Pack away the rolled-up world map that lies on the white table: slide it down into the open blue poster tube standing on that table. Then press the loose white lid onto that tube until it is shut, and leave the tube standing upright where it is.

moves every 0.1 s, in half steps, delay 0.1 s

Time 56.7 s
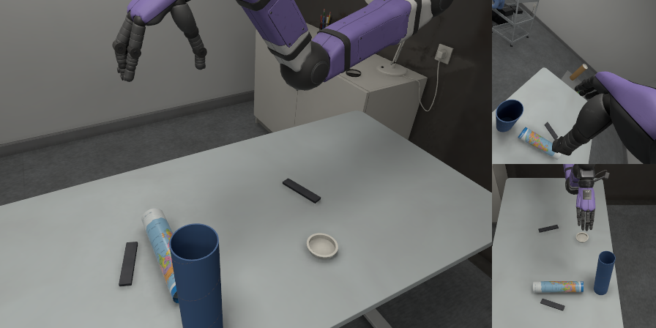C537 R470554386499600499411499454093t515490622i521603619m504605623r487605619l472601598e531571431

hold
B500495500
B500482500
B500466500
B500454500
B499449500
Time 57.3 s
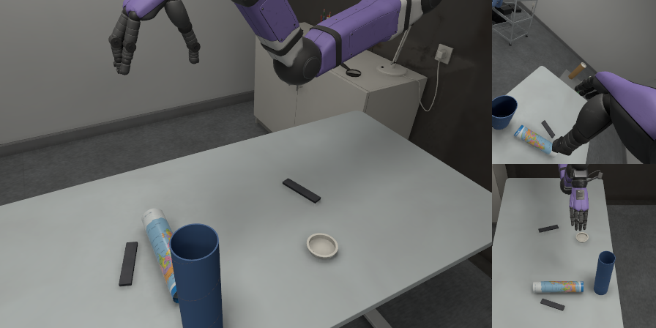C537 R465554394499600499411499454093t515490622i521603619m504605623r487605619l472601598e527571437

B499451500
B500459500
B500474500
hold
hold
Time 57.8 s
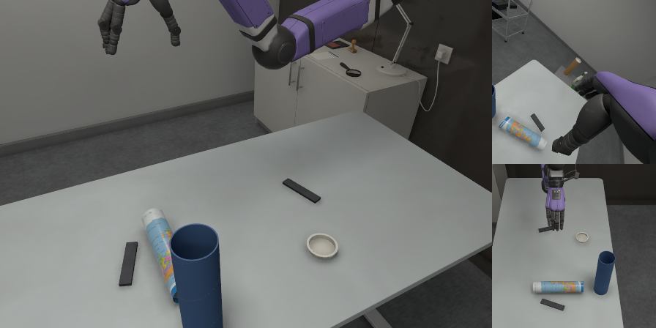C537 R456554414499600499411499454093t515490622i521603619m504605623r487605619l472601598e517571458

hold
hold
hold
hold
R497520503507496502500
R493542506514492507500
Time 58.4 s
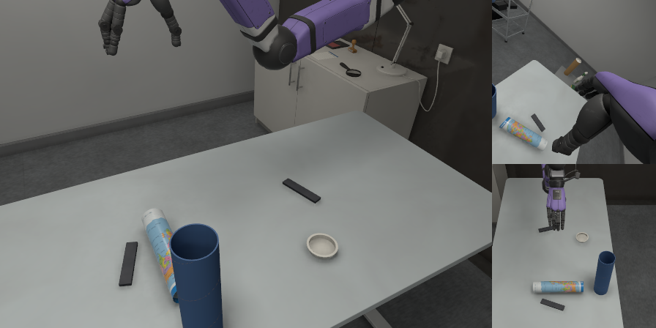C537 R456554412499600499411499454093t515490622i521603619m504605623r487605619l472601598e517571458

R490572511521488511500
R487592514528484514500
R485612516528480514500
R484618518524480513500
R485622522516484506500
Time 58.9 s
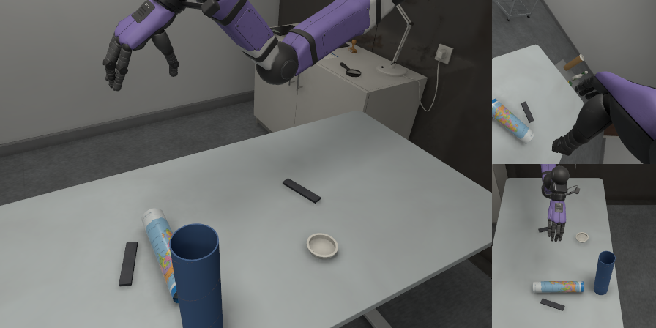C537 R453574416489598519417501444093t515490622i521603619m504605623r487605619l472602598e520584461

R485622522506490501500
R481622523497498495500
R479620524487502491500
R477618524483506488500
R477622524478506487500
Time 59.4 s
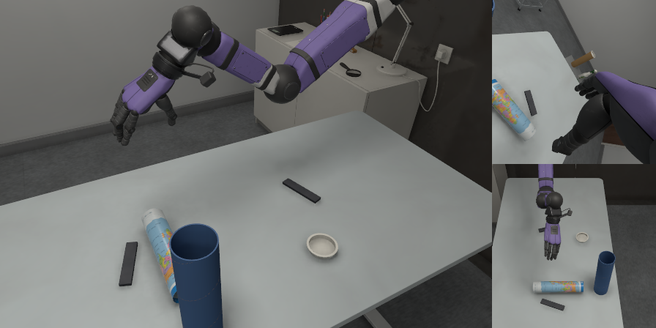C537 R448607422488597521422504438093t515490622i521603619m504605623r487605619l472602598e524601472

R475620523474508488500
R475620525470508487500
R475620525466510488500
R476618527462512487500
R482614529460512487500
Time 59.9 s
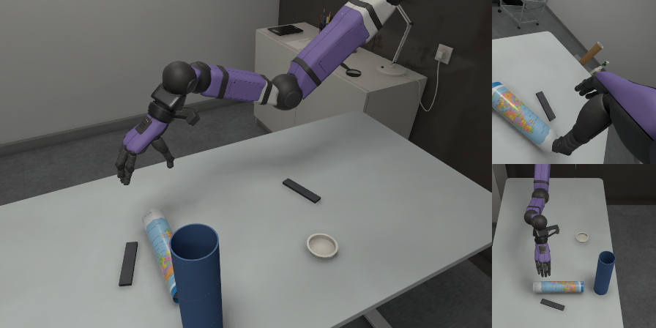C537 R442639428500600497418499443093t515490622i521603619m504605623r487605619l472602598e529612485

R484598529460510489500
R493576522467508492500
R498550517478506495500
R500526508489504499500
R499508502496502499500
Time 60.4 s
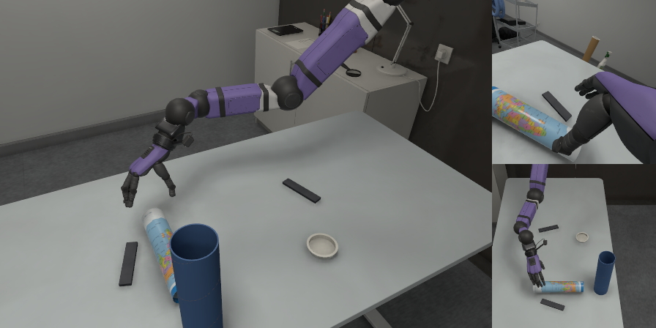C537 R439662433508594467413490452093t515490622i521603619m504605623r487605619l472602598e532617495

hold
hold
R502500500
R500510500e502512500
R500526500e502528500
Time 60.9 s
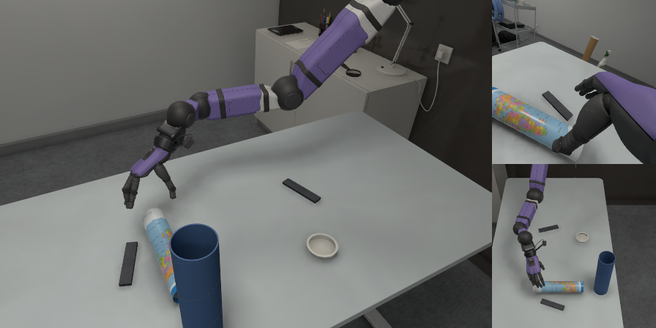C537 R439663433508593465413490453093t515490622i521603619m504605623r487605619l472602598e532617496

R500540500e502540500
R500540500e502544500
R500532500e500536500
R500516500e500520500
hold
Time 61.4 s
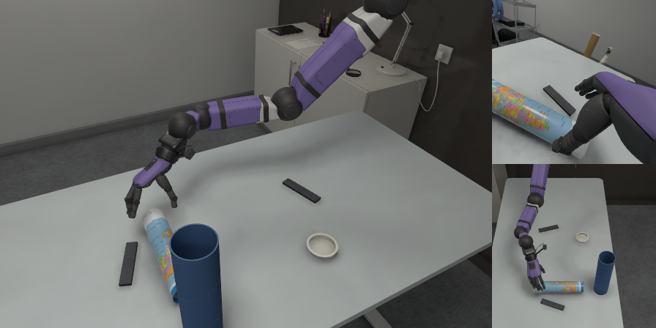C537 R440673433508593465413490453093t515490622i521603619m504605623r487605619l472602598e532627496

hold
R500502500
hold
R500502500
R505514495500502500500
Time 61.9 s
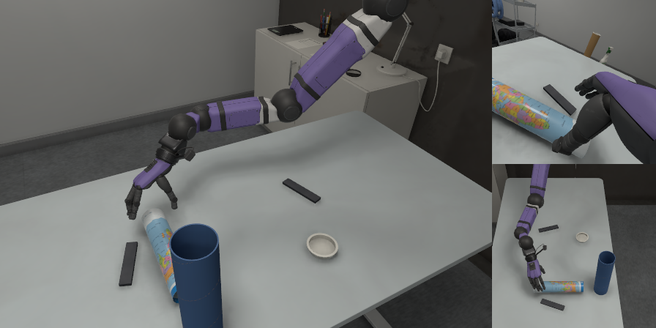C537 R439673433508593465413490453093t515490622i521603619m504605623r487605619l472602598e532627496

R511532487500504500500t500502500i500498501m500497500r500498500l500498501
R516550480500504500500t500504501m500499500r500497500
R516560480500504502500t500501500m500499500r500499500l500499500
R512558483t500501500m500499500r500496500l500498501
R508550490500502500500t500503500i500499500r500495500l500497502
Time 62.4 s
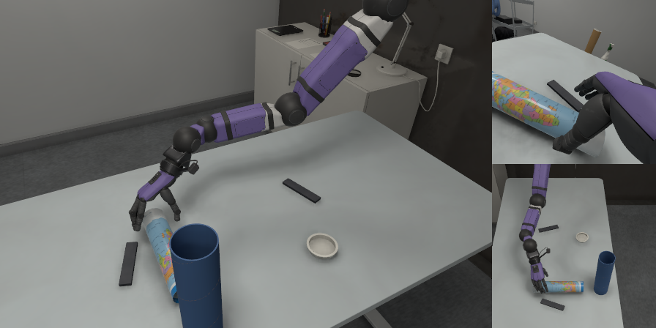C537 R442684429506593465411489455093t515493622i521601620m504604623r488603620l472600599e536630493

R503540495t500504500i500496501m500495500l500499501
R501534498t500504500i500497501m500495500r500497500
R501524498t500503499i500499500m500495500l500498501
Rt500503499i500499500m500497500
Rt500502500
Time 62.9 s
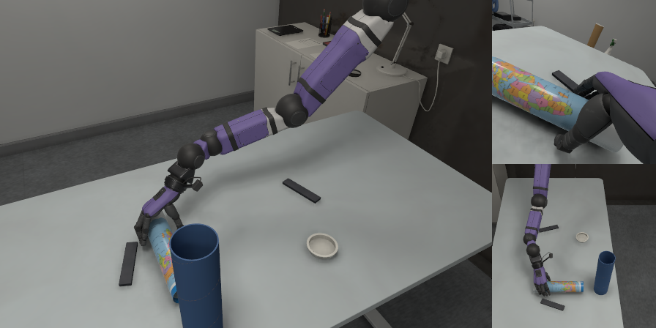C537 R443693428507593465411490456086t515497622i521598621m504598623r488597620l472598601e535629492

Rt500503500i500498501m500497500r500497500l500497501
Rt500511500i500491502m500489500r500489500l501491504
Rt500512500i500483502m500488500r500489500l501493503
Rt500510500i500491501m500488500r500489500l500493502
Rt500507500i500489500m500488500r500489500l500490503
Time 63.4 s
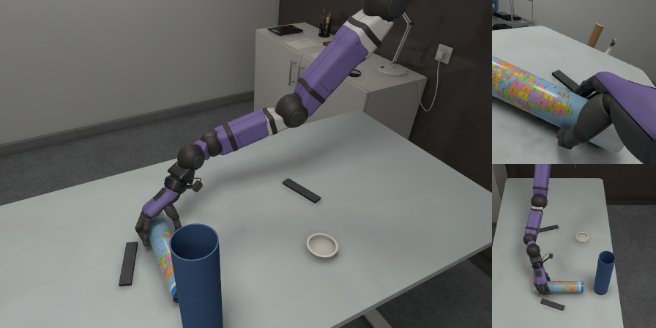C537 R443693428506593465411490456065t515508622i521588623m504587623r488588620l472589604e535629492

Rt500506500m500495500r500491500
Rt500506500i500493500m500495500r500495500l500493502
Rt499507500i500496500m500497500r500497500
Rt499500500r500494500l500494501
Rt500500499i500496500m500497499r500493500l501494501
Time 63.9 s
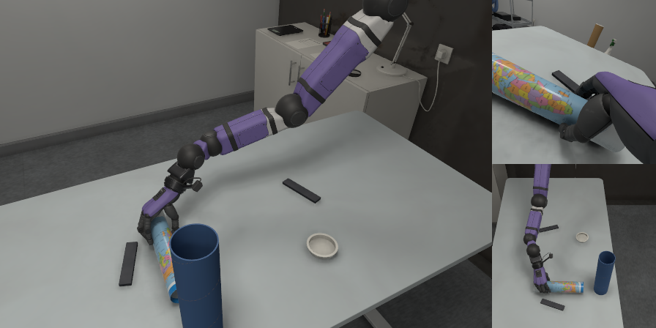C537 R443693428506593465411489456047t516516622i521577623m504577623r488577620l472578607e535629492

Rt500501499i500496500m500497499r500494500l501494500
Rm500497500
hold
Rt499502500i500498500r500497499l500499500
Rt499503500i500497500m500498500l500498500
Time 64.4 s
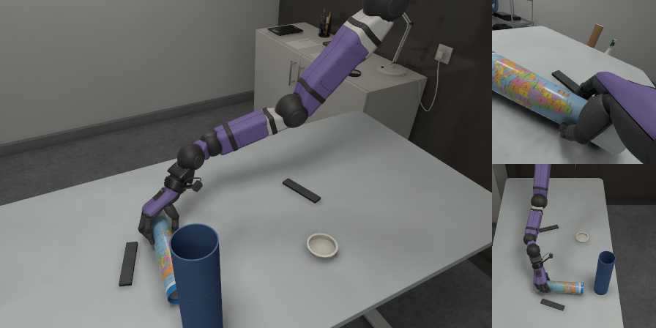C537 R443693428506593465411489456042t516516622i521573623m504572623r488569619l473570608e535629492

hold
Rt499504500i500497500m500498500r500497500l500498500
R502492500499500504500t499503500i500498500m500499500r500499500l499500500
R504478499497500513500t499502500i500502500m500503500r500504500l500505500
R506462499499500523500t499500500i500506500m500507500r500509500l500508500
R506444499502500533500i500506500m500507500r500510500l500510499
R505426497508498539500i500504500
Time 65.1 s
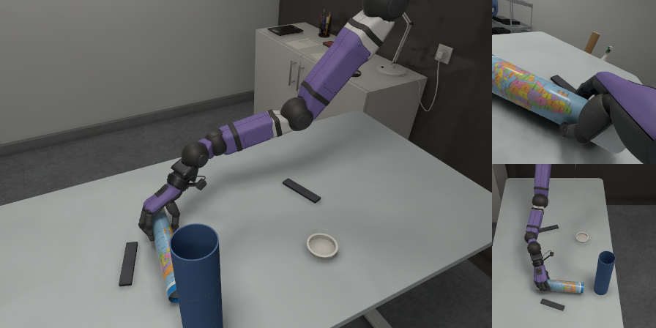C537 R443688428498594465412481456044t515516622i521575623m504574623r488573619l472574608e541634493

R507414496515496546500i500502500l500504499
R506408492523494550500
R506412490528492549500
R508418490532488548500t500502500
R507422488536486545500
